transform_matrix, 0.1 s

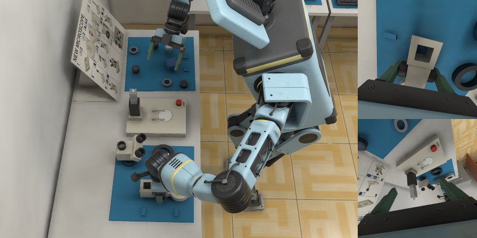R 436 -79 216, 27 58 -77, -91 43 0, 110. L 437 382 38, 0 0 -100, -1 -100 0, 80. Base. Camera 370 1084 1585, 0 -55 -84, -100 -1 1
right matrix: -0.326 -0.905 0.273 0.436 -0.692 0.425 0.583 -0.079 -0.644 0.001 -0.765 0.216; gripper: 0.110
left matrix: 1.000 -0.012 0.004 0.437 -0.012 -1.000 -0.001 0.382 0.004 0.001 -1.000 0.038; gripper: 0.080
base: 0.000 0.000 0.000

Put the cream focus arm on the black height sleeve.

right matrix: -0.325 -0.905 0.274 0.436 -0.692 0.425 0.583 -0.080 -0.644 0.000 -0.765 0.217
left matrix: 1.000 -0.012 0.007 0.439 -0.012 -1.000 -0.002 0.378 0.007 0.002 -1.000 0.075; gripper: 0.070
